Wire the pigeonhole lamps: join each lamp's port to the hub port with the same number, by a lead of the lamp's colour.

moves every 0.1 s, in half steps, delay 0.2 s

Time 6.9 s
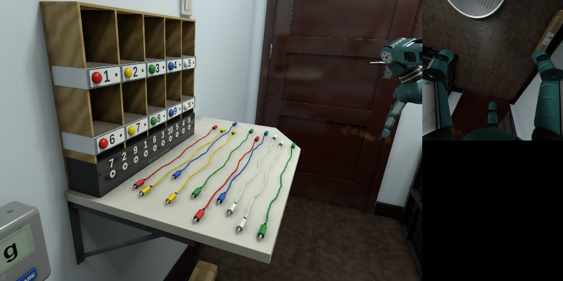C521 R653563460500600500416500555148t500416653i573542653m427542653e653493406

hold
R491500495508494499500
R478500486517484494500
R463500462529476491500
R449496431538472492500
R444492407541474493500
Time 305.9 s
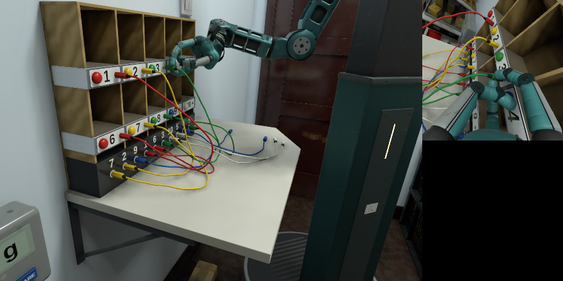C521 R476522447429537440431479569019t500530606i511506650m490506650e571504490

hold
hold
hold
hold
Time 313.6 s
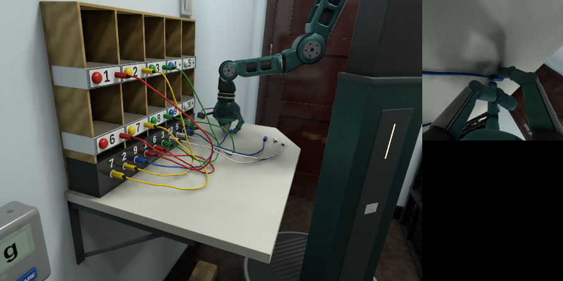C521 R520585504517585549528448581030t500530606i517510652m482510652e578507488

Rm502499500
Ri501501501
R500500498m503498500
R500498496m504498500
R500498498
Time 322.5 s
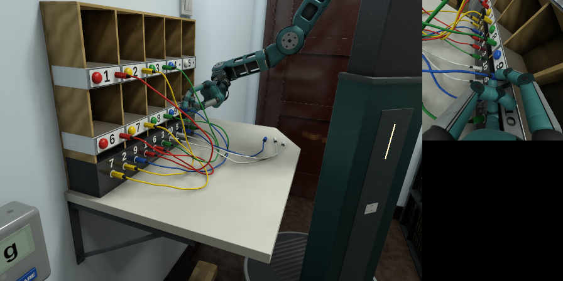C521 R483557471430537439430481569019t500530606i512507651m491505650e566502500

hold
R500500502i510506499m489506498
Ri510506498
Ri510506498
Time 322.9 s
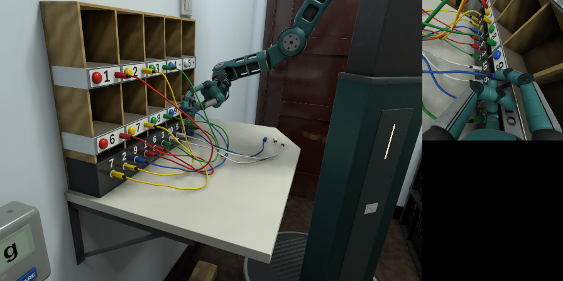C521 R483557471429537440431481570020t500530606i512507651m491505650e568502499

Ri507504501m491505502
Ri500500503m498501503
Ri497498503m502499503
Rm504498503
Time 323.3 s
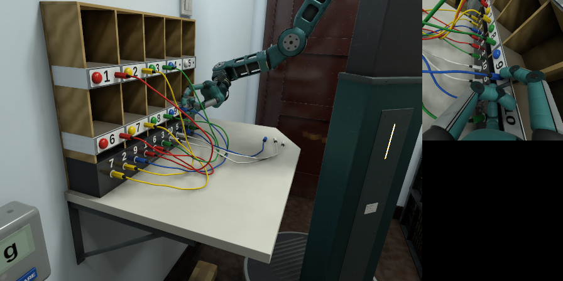C521 R483557472429537440431481570035t500530606i521512649m480511648e568502499

Ri496498501
hold
hold
hold
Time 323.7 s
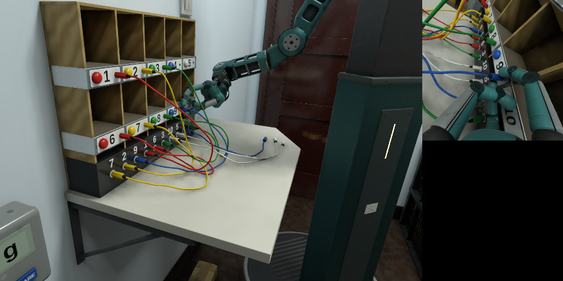C521 R483557471429537440431481570032t500530606i518511652m482511652e568502499

R522492511
R543482520502500498500
R561472515508500490500
R570464505515502483500
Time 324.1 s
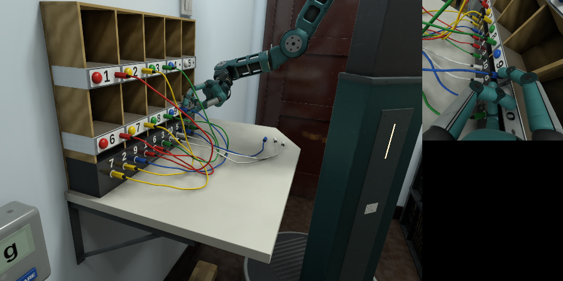C521 R486556473429538440431481570030t500530606i517510652m483510652e570503499

R578466499521506477500
R588472496529514469500
R594478498534524461500
R596486508536536458500
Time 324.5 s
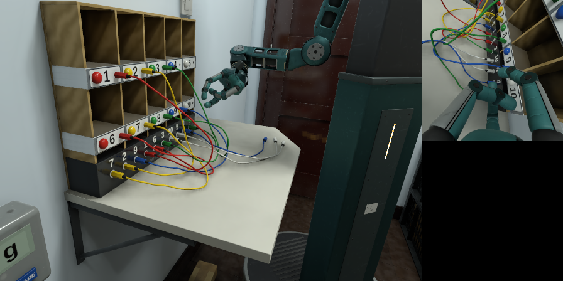C521 R502549474434556449431482570030t500530606i517510652m483510652e587509493

R591494516536544458500
R589504518532550457500
R587512520528554459500
R587524520528556461500
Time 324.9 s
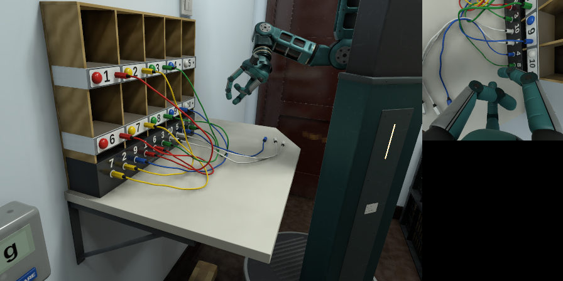C521 R524548477448584485447481583030t500530606i517510652m483510652e606510486

R583538518530558463500
R579552515532558465500
R573566513531556467500
R566580511535552475500
